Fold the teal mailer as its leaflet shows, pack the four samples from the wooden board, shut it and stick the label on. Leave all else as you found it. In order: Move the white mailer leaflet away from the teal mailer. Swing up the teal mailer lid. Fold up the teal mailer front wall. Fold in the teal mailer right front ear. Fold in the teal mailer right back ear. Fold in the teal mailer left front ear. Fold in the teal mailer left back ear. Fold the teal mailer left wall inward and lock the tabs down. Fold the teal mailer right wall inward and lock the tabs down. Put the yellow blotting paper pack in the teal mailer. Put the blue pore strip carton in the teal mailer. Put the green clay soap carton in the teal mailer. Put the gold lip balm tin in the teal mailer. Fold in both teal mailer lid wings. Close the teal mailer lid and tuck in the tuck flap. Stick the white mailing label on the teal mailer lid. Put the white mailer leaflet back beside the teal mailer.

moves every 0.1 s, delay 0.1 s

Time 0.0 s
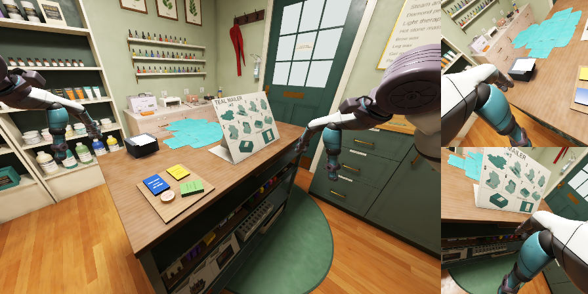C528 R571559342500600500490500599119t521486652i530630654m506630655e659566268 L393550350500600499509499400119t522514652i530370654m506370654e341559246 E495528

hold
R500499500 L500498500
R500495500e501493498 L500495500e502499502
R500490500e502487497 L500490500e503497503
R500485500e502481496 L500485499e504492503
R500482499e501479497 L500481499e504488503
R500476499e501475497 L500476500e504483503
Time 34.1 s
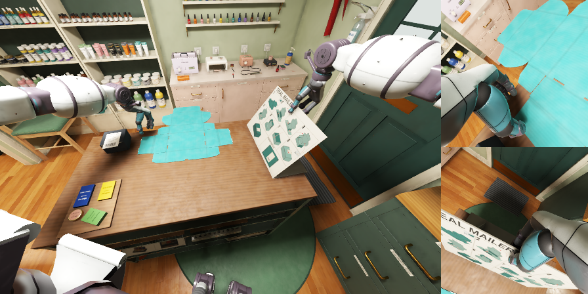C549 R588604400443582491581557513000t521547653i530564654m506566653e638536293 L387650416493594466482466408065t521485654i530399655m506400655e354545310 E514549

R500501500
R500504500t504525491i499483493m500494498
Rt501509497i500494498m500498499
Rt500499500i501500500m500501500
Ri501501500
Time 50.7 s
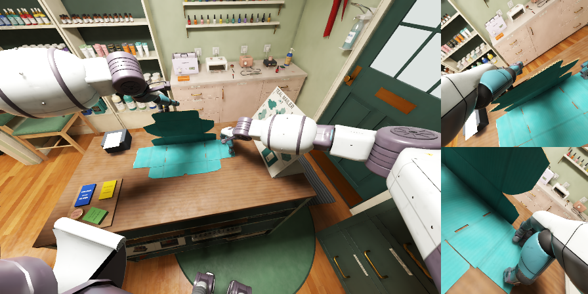C548 R510659391500600500461500592065t521516653i530601654m506601654e614571308 L440602369502599487514487402000t584383598i533400629m506395638e341537291 E514549

Ri501496501 L508529450492500499500
L508533452492500499500m501500500
L507534458492500499500
Rm500503501 L505530468494500500500e499503498
Rt499503501 L503524478495500500500e499501499
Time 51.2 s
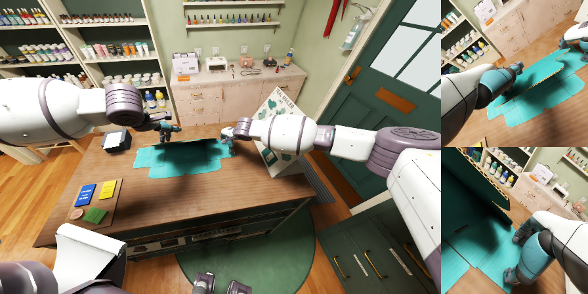C548 R510659391499600500461499592065t521516653i530601655m506601655e615571308 L444616344504597476514476404000t584383598i533400630m507394638e339541287 E514549

Ri501497500 L503518486496500499500m500501500
L502512492
Ri501497499m499503501 L501507497
L500503501
Lm499501500
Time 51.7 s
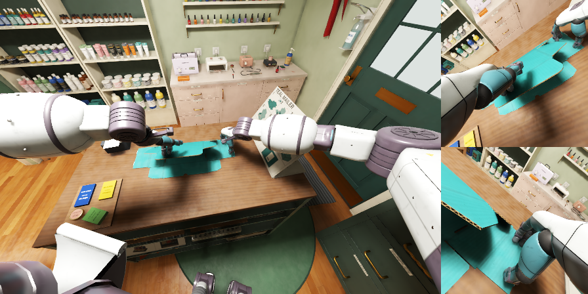C548 R510659391500600500461500592064t521516654i530599655m506601655e614570309 L445622337504596473514472405000t584383598i533400630m507395638e339541286 E514549

Rt500502500
Rm500502501
Ri500501500
Rm501502501
Ri499502500 L501501503
Ri499503500
Rt500501499m501501501
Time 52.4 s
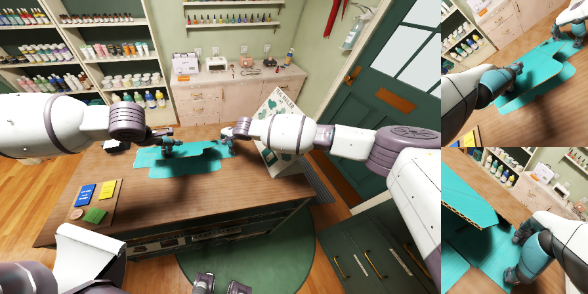C548 R510659391500600500461500592063t521516654i530598654m505602654e614570309 L445622337504596472514472405000t584383598i533400630m506395637e339541286 E514549

L500501503
Ri500503501 Lm501500500
L500500504
Rt500501501i499504501 L499490513501500500500
L498478524503499501500m500499500
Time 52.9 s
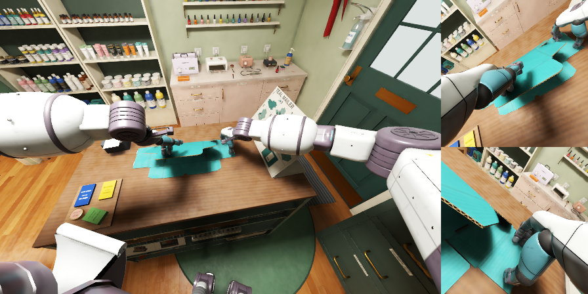C548 R510659391500600501461499592064t521516652i530599655m506602654e615571308 L445621337504596473514472405000t584383598i533400630m507395637e339541287 E514549

Rm501500501 L496469537505499501500
Ri499505500 L494469545505500501500
Rt501500501 L493470554506500501500
L492472558506500501500e506490513
L491477562506500501500e510489517
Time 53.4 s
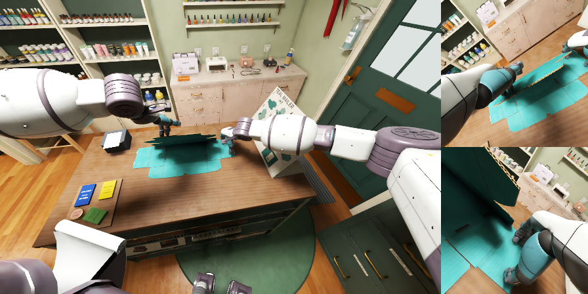C548 R510659391500600500460500592065t521516653i529601655m506602655e614570309 L442606357503598481515481403000t584383598i533400630m507395637e341537291 E514549

Ri500503500m500500501 L491482565506500501500
Ri501503500 L491489566505500501500
L490495567505500501500
Rm500500501 L490501568505500500500e516495524
R502516498t500500501 L490507568505500500500e517495525
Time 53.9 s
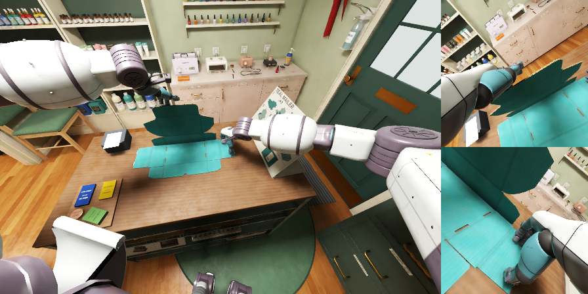C548 R510659391500600500460500592065t521516653i530602655m506601654e614570309 L437598389501599489515489402000t584383598i533400630m507394637e348534302 E514549

R502496498 L491513566504500501500e518497526
R501472497501498500500t500499500i500501500m499499501 L491518562504500501500e518501525
R496455492504487500500i500498500 L493509553e517499522
R490450483506475499500i500497500m500499499 L493496542504500500500e515496517
R487465473506466498500 L495485529504500500500
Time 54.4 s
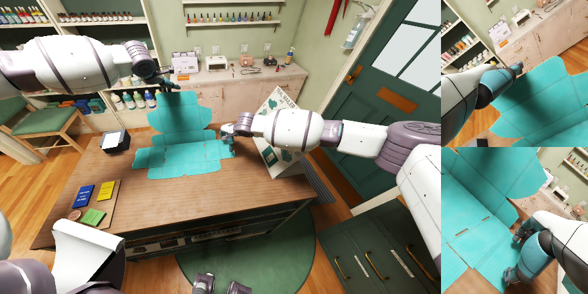C549 R509646387501600503451497587066t521515654i530603655m505601655e619560305 L433602417501600494515494401000t584383598i533400630m507394637e356531311 E514549

R486474472507462498500 L497477519504500501500
R486482473507461498500e505462500 L499473504504500501500
R487485475506463499500e499455504 L502472488503500501500
R490488483504474499500e495461505 L504471473502500500500
R495495492501488500500e496480504 L505474463
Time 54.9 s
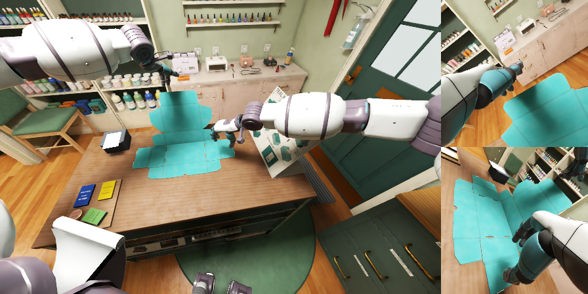C549 R502634376498598517409491541065t521515654i530601655m506600654e621540307 L432588422500600500515500401000t584383598i533400630m507394637e355529310 E514549

Re498496502 L504484470
hold
R501502501
L501505502
hold
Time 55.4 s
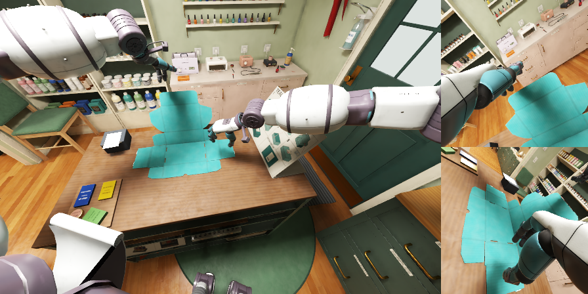C549 R502633375497598517407491536065t521515654i530601655m506600654e621539308 L434581413500600500515500401000t584383598i533400630m507394637e352528307 E514549

hold
hold
R499502498 L499502498
R499503498 L500502497
R499503498 L500502498
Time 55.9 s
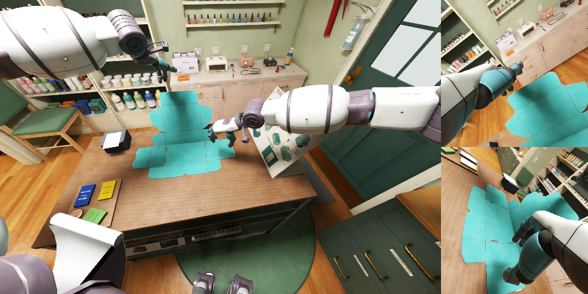C549 R502633375497598517407491536065t521515654i530601655m506600654e621539308 L434582413500600500515500401000t584383598i533400630m507394637e352528307 E514549

hold
hold
hold
B499503506
B497508519
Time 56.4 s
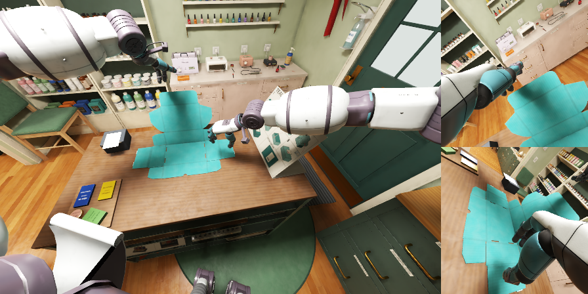C549 R501633375497598517407491536065t521515654i530601655m506600654e621539307 L434582412500600500515500401000t584383598i533400630m507394637e351528306 E514549

B494515536
B491521552
B488526564
B487529572
B486529574
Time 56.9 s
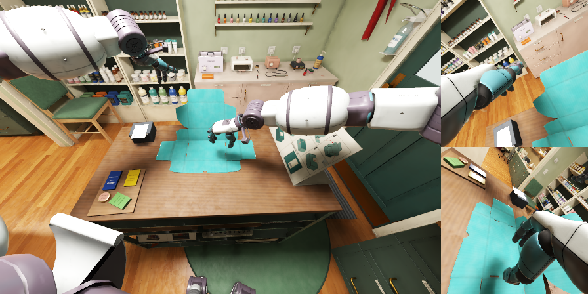C549 R501633374497599517407491536065t521515654i530601655m506600654e621539307 L434582412500600500515500401000t584383598i533400630m507394637e352528306 E514549

B487528571
B489525563
B491520551
B494513535
B497507517
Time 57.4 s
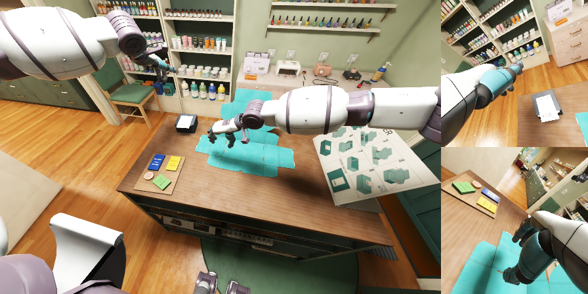C549 R502633375498599517407492536065t521515654i530601655m506600654e622539308 L434582412501600500515500401000t584383598i533400630m507394637e353529306 E514549

hold
hold
hold
hold
hold
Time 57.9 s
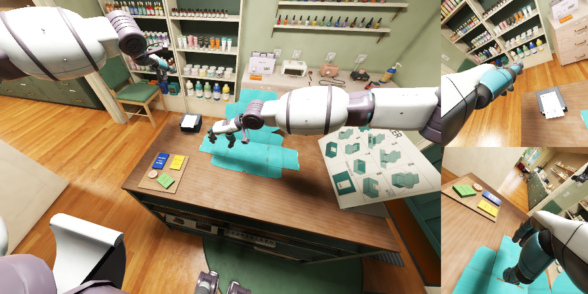C549 R501634374497599517407491536065t521515654i530601655m506600654e620539307 L434582412500600500515500401000t584383598i533400630m507394637e351528306 E514549

hold
L500500500t499499499i500493504m500498502
Lt496496497i501471509m500481509
Lt496494495i502447505m499454510
Lt495494496i504438488m499434495
